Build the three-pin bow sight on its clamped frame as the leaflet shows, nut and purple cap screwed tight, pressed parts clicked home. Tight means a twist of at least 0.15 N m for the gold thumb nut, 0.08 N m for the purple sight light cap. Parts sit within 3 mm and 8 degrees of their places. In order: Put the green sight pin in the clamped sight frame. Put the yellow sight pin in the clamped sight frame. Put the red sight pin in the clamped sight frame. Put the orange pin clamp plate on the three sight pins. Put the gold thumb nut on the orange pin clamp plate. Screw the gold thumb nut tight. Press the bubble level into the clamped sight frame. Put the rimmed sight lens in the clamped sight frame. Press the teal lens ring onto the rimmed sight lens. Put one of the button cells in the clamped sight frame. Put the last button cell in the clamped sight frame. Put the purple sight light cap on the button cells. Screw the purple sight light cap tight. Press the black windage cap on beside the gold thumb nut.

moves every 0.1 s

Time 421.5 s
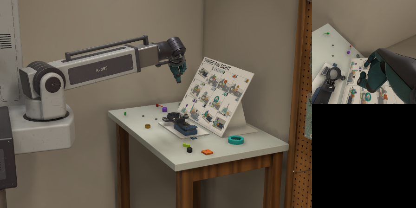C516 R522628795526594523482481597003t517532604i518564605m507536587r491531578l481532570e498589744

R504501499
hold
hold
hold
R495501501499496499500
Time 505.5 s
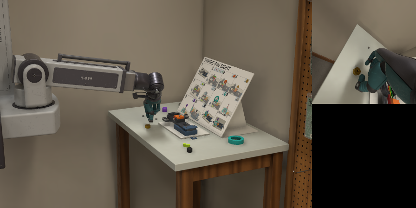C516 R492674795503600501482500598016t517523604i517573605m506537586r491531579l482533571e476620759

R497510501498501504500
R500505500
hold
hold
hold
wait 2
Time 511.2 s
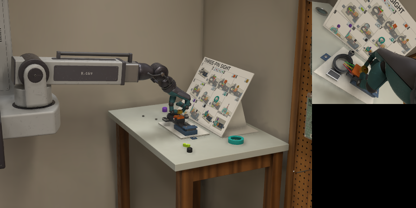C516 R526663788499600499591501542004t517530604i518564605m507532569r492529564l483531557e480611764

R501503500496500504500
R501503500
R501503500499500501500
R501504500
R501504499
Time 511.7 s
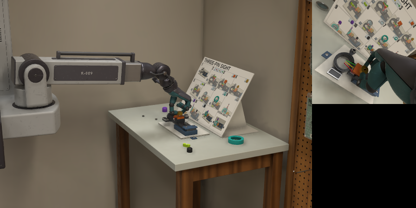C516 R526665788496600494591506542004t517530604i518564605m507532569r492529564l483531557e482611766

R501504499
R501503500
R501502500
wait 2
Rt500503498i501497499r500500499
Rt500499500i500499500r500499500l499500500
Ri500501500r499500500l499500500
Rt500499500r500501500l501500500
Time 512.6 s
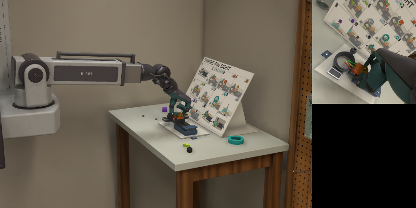C516 R526666788496600495591506542005t517529605i518566605m507532569r492528564l482531556e482612766

Rt500499500i500501500r500501500l501500500
Rt500498500i500501500
Rt499494501i499505500m500500501l500500501
Rt500496499i499505500m500501508r500500503l500499505
Rt500498499m499501511r500499506l500500509
Rt500501499i500501500m499502511r499501509l500501510
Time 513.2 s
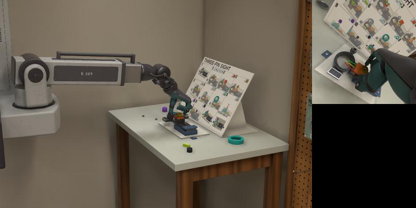C516 R526666788496600494591506542013t517524604i517571605m507533578r492529570l482530562e482612766

R498501497502500499500m499503509
R494502492505500496500m500503506r499502505l500501505
R494501488505500496500m500501503r500501503l500501504
R498500486i500499500m500501502r500501502
R508501492i500496499l500501502
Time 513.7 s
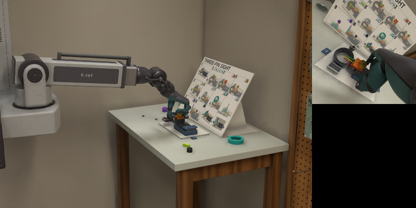C516 R524667784500600500591500542015t517525604i517573606m506536586r491531577l482532569e477614760

R521501503i500495499m500501501r500500501
R521501511i500498500
R507501512
R495500511i500501500m500500501
R493500514t504501500
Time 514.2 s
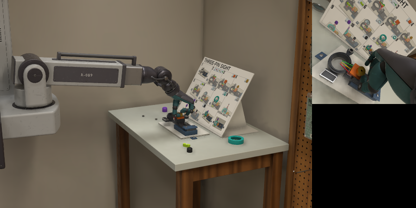C516 R529667788500600500591500542015t511524604i517571605m506536587r491531579l482532570e483614763

R495501517t507501500
R498501518t509502499
R494501511t507504498
R481501497t503504498
R480499488t499501499
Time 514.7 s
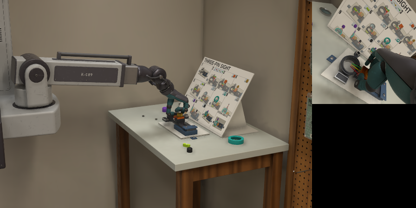C516 R522667792500600500591500542013t521526604i517571605m506536587r491531579l482532570e477614767

R494499486t497499500
R506500487
R509501487
R507501484i499497499
R504500483i499495499
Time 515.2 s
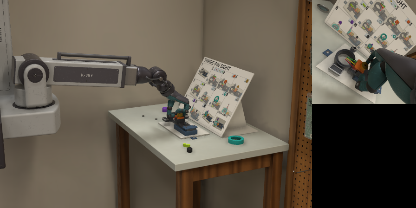C516 R524667785500600500591500542016t518524604i517575606m506536587r491531579l482532570e477614761

R509500491i500494499
R521501503i501494499
R521501511i500498499
R507501512i500501500
R495500511t500501500
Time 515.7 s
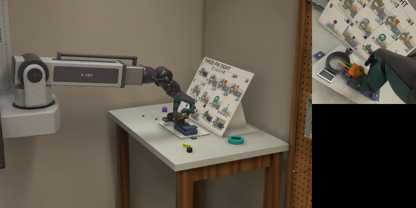C516 R530667787499600500591501542014t514524604i517569605m506536587r491531579l482532570e484614763

R493500514
R495501517t506501500
R498501518t507503499
R494501511t506504498
R481500497
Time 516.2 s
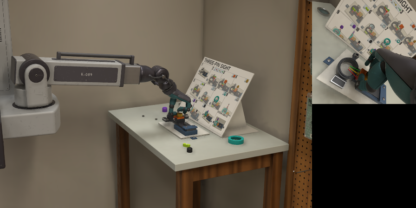C516 R525667794500600500591500542013t520525604i517570605m506536587r491531579l482532570e480614768

R480499487t499500499
R494499486
R506500488
R509501487t498500501
R507501484
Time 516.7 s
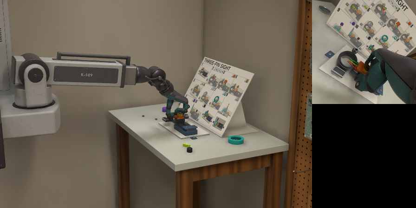C516 R523667788500600500591500543016t518525604i518574606m506536587r491531579l482532570e477614763

R505501482
R509500490i500494499
R521500503i500495499
R521501511i500499499
R507501513
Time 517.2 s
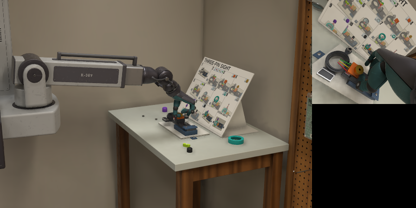C516 R530667786499600500591501542013t517525604i517570605m506536587r491531579l482532570e484614762

R495500512i500501500
R493500513t504501499
R494500516t508501499
R498501519t509502498
R494501511t507503497
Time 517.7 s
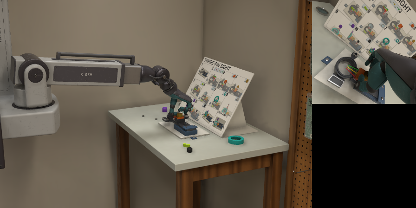C516 R527667794500600500591500542015t519524604i517571605m506536587r491531579l482532570e481614767

R481500497t503503498
R480499487t499501500
R494500486t497500501
R506500488
R509501487
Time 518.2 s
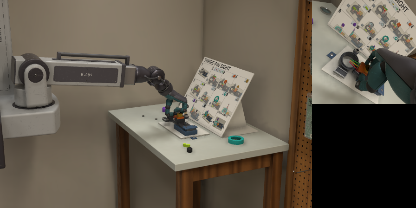C516 R523667789500600500591500542015t518525604i518574606m506536587r491531579l482532570e476614764

R507501484
R505500482i499495499
R509500490
R521501503i500495499
R521501512i500499500
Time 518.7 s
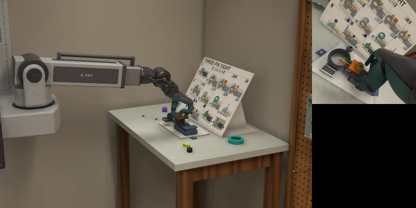C516 R529667785500600500591500542013t517525604i517570605m506536587r491531579l482532570e481614761

R507501513
R495500511i500501500
R493500514
R495500517t507500500
R498501519t509502499
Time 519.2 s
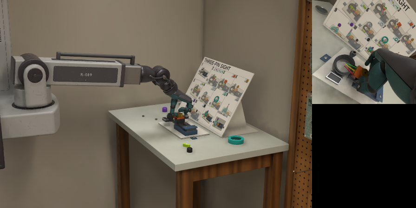C516 R527667791500600500591500542017t516522606i517571605m506536587r491531579l482532570e481614766

R494502511t507504497
R481501497
R480499488t499500500
R494499487t497499501
R506500487
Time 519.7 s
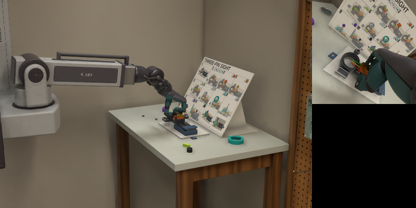C516 R522667790500600500591500542014t518525604i518572606m506536587r491531579l482532570e475614765

R509501487
R507501484
R504500482i499496499
R509500490i500494499
R521501503
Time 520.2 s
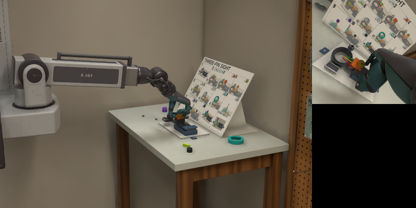C516 R526667784500600500591500542014t517524604i517570605m506536587r491531579l482532570e479614760

R521501512i500498500
R507500513i500501500
R493500508
R487500506t504502499
R489500504
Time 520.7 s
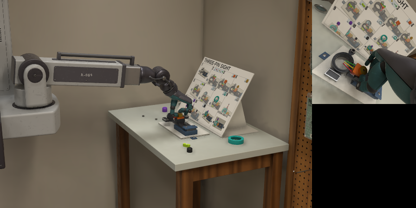C516 R526667789500600500591500542014t517524604i517571605m506536587r491531579l482532570e481614764

R495500501t503501499
Rt501500500
Rt499500500
hold
hold
R497500494
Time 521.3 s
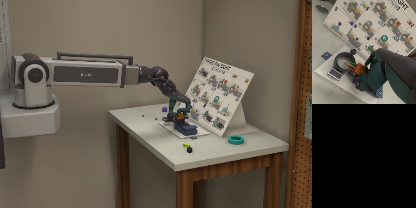C516 R526667789500600500591500542014t517525604i517571605m506536587r491531579l482532570e479614764

R494500489
R496500486
R502500487
R514501497i500496499
R524501509i500497499
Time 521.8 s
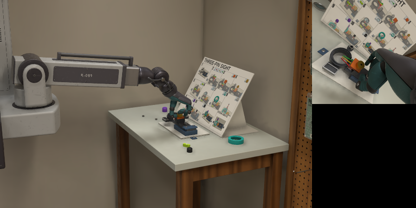C516 R528667785500600500591500542014t517525604i517571605m506536587r491531579l482532570e480614760

R515501513i500499500
R500500512
R493500512
R493500515t506500500
R495501518t509500500
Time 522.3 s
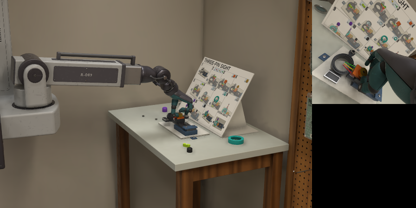C516 R528667789499600500591501542016t511523605i517571606m506536587r491531579l482532570e482614765

R497501517t510502499
R488501505t506504498
R478500491t501502499
R486499486t498500500
R501499487t497500500
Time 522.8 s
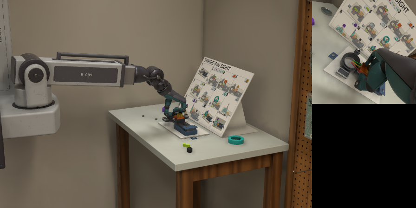C516 R521667790500600500591500542014t519525604i517571606m506536587r491531579l482532570e475614765

R509500488
R508501485
R505501483
R505500485i500495498
R515500497i500494498
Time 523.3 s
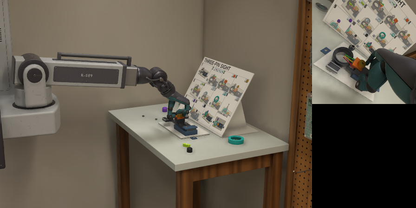C516 R525667784500600500591500542014t518525604i517571605m506536587r491531579l482532570e478614760

R524501508
R515501513i500499500
R500500512i500501500
R493500512t502501500
R493501515
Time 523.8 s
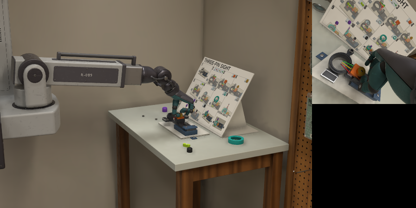C516 R529667788500600500591501542014t511524604i517570605m506536587r491531579l482532570e483614764

R495501518t508501499
R497501517t508503498
R489501505t505504497
R478500491t501501499
R486499486t498500500
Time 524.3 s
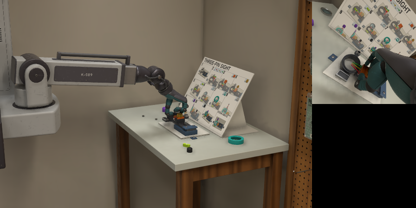C516 R521667791500600500591500542013t520525603i517571605m506536587r491531579l482532570e476614766

R501500487
R509500488
R508500485i499499500
R506500483i499497500
R505501485i499495499
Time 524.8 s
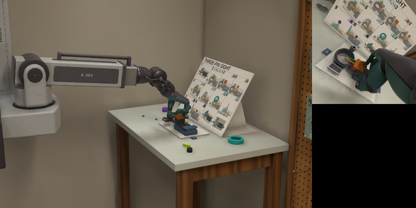C516 R524667785500600500591500542015t518525603i517573606m506536587r491531579l482532570e478614761

R514501497i500494499
R524501508i500497499
R515501512i500499500
R500500512i500501500
R493500513t502500500
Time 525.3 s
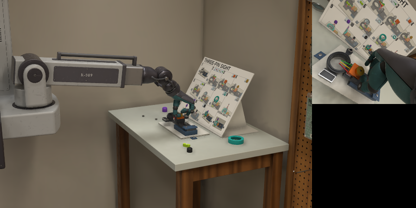C516 R529667787500600500591501542014t511524604i517570605m506536587r491531579l482532570e483614763

R493500515
R496501518t509501500
R497501517t508503499
R488500505t505504498
R478499491t500502499
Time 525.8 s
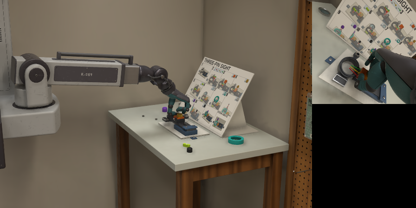C516 R524667793500600500591500542014t520525604i517571605m506536587r491531579l482532570e479614768

R486499486t498500500
R501500487
R509501488t498499500
R508501485
R506501483i499497499
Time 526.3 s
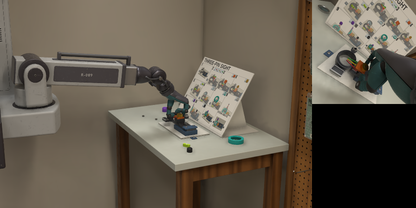C516 R524667787500600500591500542016t517525604i517575606m506536587r491531579l482532570e477614762

R505500485i500494499
R514500497
R523501508i500497499
R515501513i500500499
R501500512i500501500
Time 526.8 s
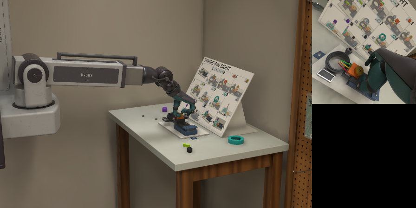C516 R530667787499600500591501542014t514524604i517570605m506536587r491531579l482532570e484614762

R494500512t502501500
R493500515t506501500
R496501518
R497501516t508503498
R488500505t506505497
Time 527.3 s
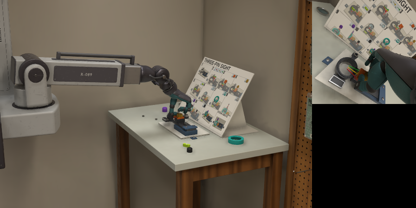C516 R526667794500600500591500542014t519524604i517571605m506536587r491531579l482532570e481614768

R478500492t502502499
R486500486t498500500
R502500487
R509500488t497499500
R509500485
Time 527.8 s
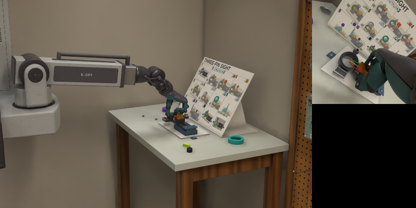C516 R522667789500600500590500543014t518525604i518572606m506536587r491531579l482532570e476614764

R507500482
R505500484i499495499
R514501496
R524501508i500497499
R515501513i500499499
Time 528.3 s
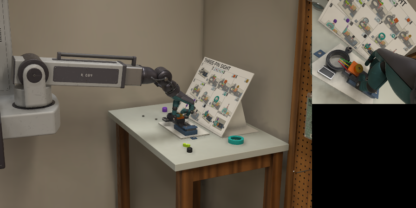C516 R530667786499600500591501542014t517524604i517570605m506536587r491531579l482532570e483614761

R499500511
R490500507i500501500
R487500505t505501500
R491500503t506501500
R497500500t502500500
